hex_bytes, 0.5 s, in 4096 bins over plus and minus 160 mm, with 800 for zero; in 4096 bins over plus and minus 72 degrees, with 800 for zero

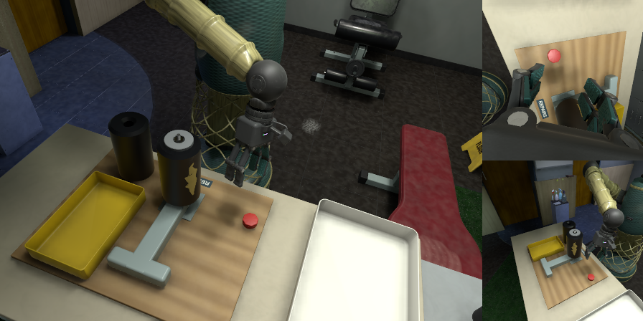R 69 595 550, -9 96 -27, -70 -25 -67, 73. Camera 778, 7 71 70, 100 -9 0

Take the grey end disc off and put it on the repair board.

6D88E44EF7158B29E747F
